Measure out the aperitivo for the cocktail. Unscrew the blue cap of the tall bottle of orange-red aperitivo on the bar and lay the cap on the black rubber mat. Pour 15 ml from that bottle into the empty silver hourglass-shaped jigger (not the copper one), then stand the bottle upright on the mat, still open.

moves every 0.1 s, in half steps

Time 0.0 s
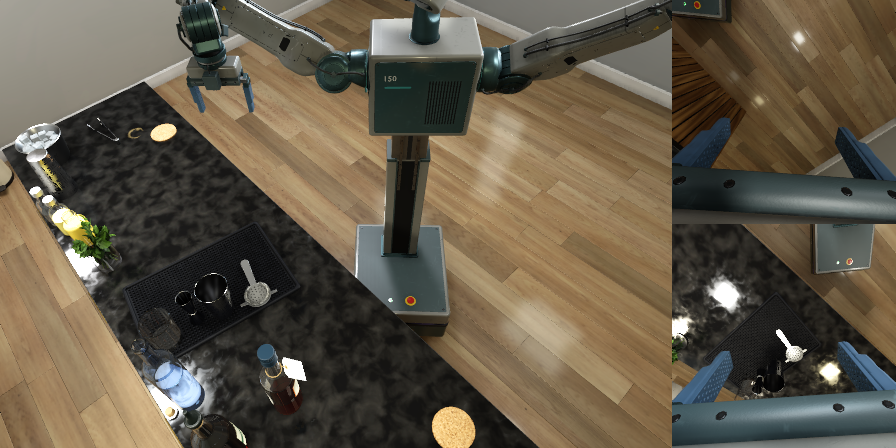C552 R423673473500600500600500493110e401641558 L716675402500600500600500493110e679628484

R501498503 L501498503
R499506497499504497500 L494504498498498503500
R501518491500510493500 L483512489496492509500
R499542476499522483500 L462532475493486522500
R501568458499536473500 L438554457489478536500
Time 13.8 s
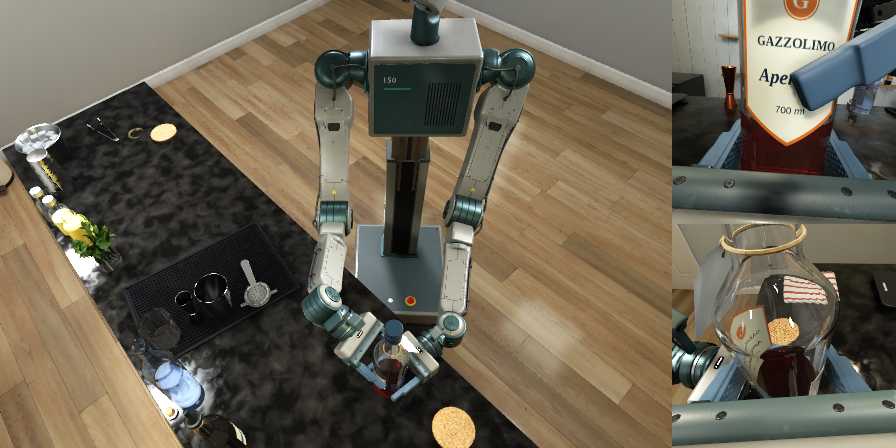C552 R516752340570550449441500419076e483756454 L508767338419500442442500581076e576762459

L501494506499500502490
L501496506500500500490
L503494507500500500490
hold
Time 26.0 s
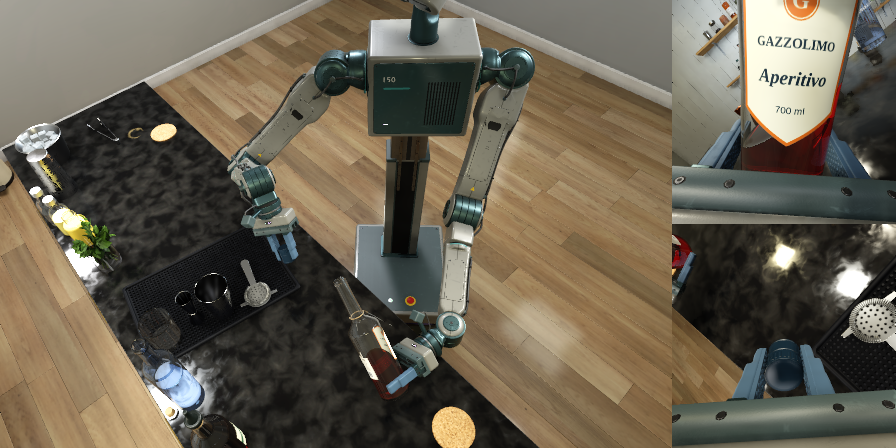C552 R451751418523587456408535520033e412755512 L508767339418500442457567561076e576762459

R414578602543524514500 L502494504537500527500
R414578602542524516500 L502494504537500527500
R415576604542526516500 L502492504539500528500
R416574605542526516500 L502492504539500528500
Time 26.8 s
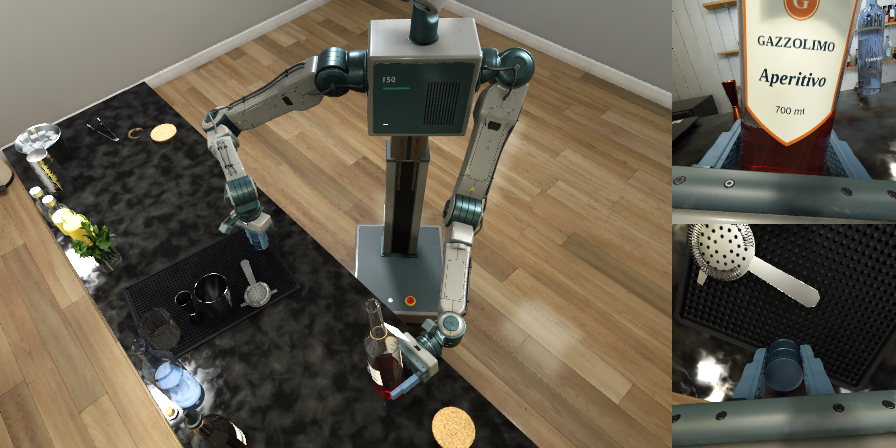C552 R425776447502600494415505552033e395734536 L508767339418500442443522580076e576762459

R475556538514508504500 L503492502533500522500
R487550523 L503492502525500516500
R497542512 L502492504518500512500
R500532507
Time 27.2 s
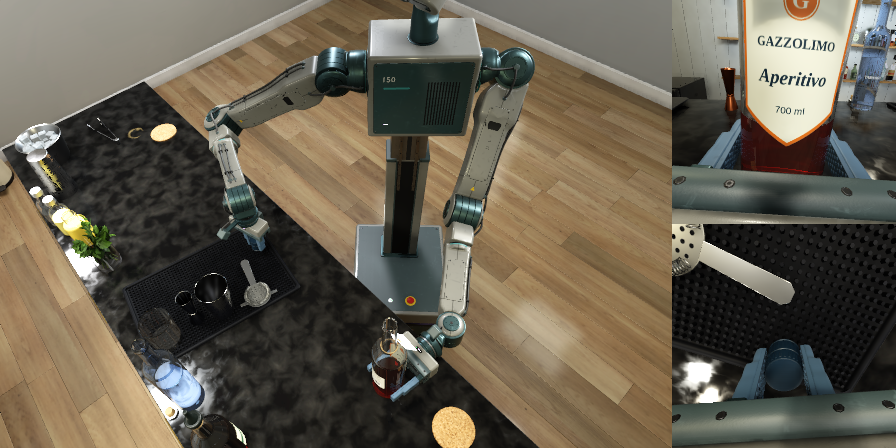C552 R421785451501600500417500555033e396736539 L508767338419501442442503581076e576762459

R501522506
hold
hold
hold
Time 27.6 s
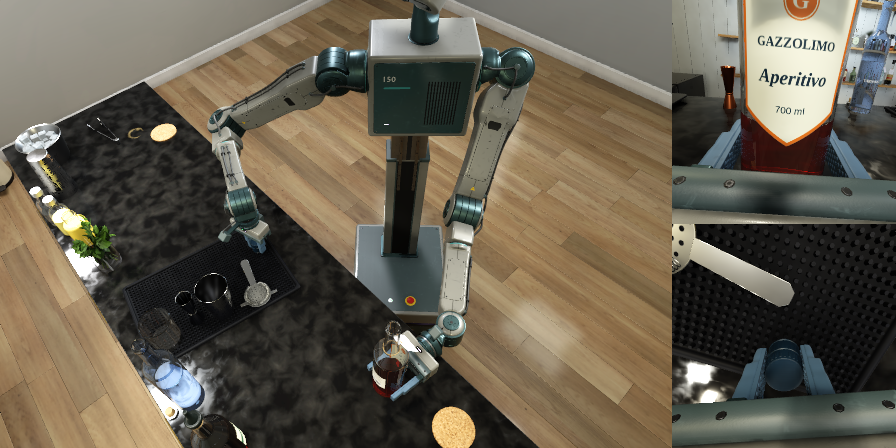C552 R421787452500600500417500556033e398738539 L508767339419500442442500581076e576762459

hold
hold
R502502504500502500522
hold
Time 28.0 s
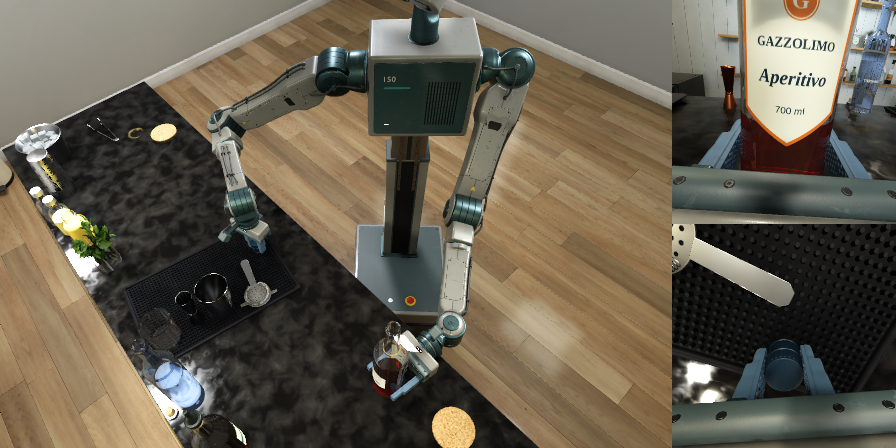C552 R421787452500600500417500556033e398738539 L508767339419500442442500581076e576762459

hold
hold
hold
hold
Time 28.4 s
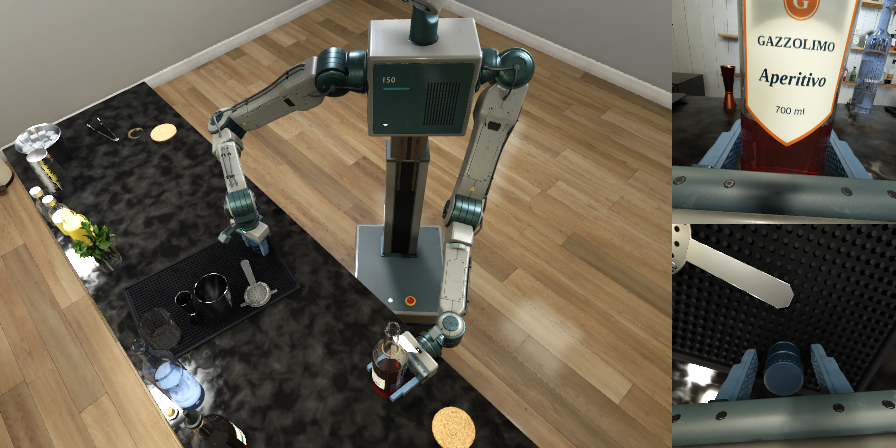C552 R421788451501600500417500556055e398739539 L508767338419501442442500581076e576762459

hold
hold
hold
hold
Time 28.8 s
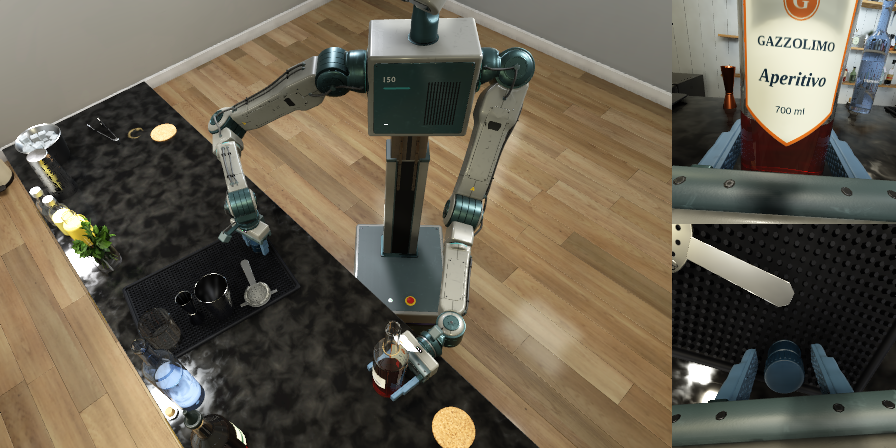C552 R421788452501600500417500556055e398739539 L508767339419500442442500581076e576762459

hold
hold
R502484504499500502540
R502470504500500500540
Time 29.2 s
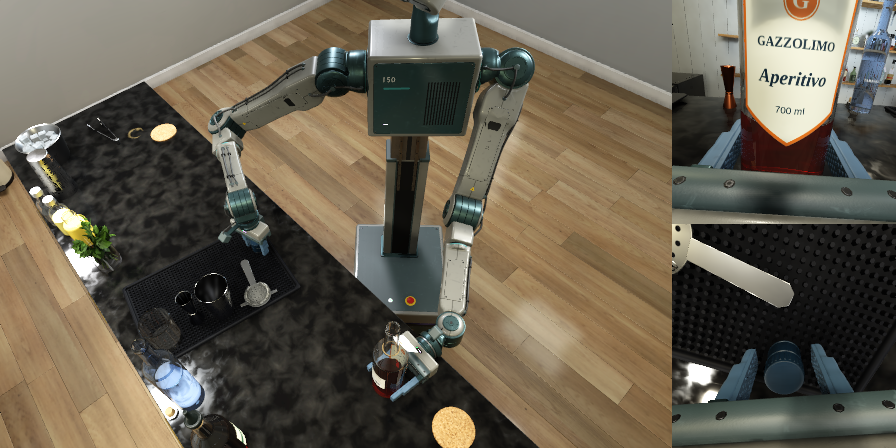C552 R421788451501600500417500556055e398739539 L508767339419501442442500581076e576762459

R504446501501502498540
R509424494501506496540
R521408478500516486540
R536402459501526477529
